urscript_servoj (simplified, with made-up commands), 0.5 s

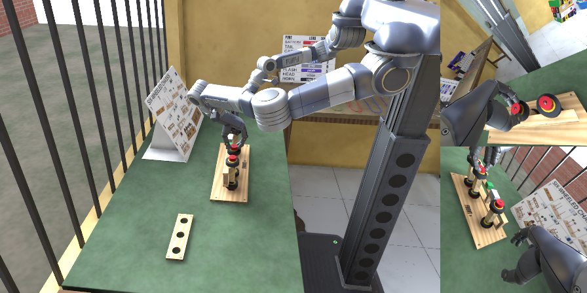R joints 83 61 -106 103 65 -46 -12, 442 -251 123, 0 0 -100, 82 58 0, 60, tips 15 9 124, 24 84 125, 6 84 126, -10 41 66, -21 39 59. L joints 8 72 -87 46 107 -101 -123, 465 47 150, -2 0 -100, 95 32 -2, 20, tips 14 -29 124, 24 -64 125, 6 -64 125, -10 -43 56, -22 -42 51. Torso joints 680. Base. Camera 423 1048 776, 8 -84 -53, -99 -10 1
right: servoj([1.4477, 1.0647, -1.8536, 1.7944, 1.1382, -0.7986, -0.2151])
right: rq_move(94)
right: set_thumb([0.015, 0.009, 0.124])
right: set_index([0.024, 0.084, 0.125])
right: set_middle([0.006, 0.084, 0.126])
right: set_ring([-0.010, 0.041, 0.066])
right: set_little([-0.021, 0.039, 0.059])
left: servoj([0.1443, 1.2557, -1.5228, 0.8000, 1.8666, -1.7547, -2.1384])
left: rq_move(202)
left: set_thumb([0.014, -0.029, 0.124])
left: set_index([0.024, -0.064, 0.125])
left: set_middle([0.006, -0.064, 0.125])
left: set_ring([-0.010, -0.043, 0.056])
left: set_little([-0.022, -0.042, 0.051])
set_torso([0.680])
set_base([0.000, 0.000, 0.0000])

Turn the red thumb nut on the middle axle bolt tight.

right: servoj([1.4488, 1.0643, -1.8544, 1.7938, 1.1390, -0.7977, -0.2169])
right: set_thumb([0.016, 0.009, 0.124])
left: servoj([0.5145, 1.1495, -1.5215, 1.2238, 1.8142, -1.2954, -1.3833])
left: rq_move(157)
left: set_thumb([0.015, -0.020, 0.124])
left: set_index([0.024, -0.074, 0.126])
left: set_middle([0.007, -0.073, 0.125])
left: set_ring([-0.010, -0.042, 0.059])
left: set_little([-0.022, -0.040, 0.055])
set_base([0.000, 0.000, -0.0002])
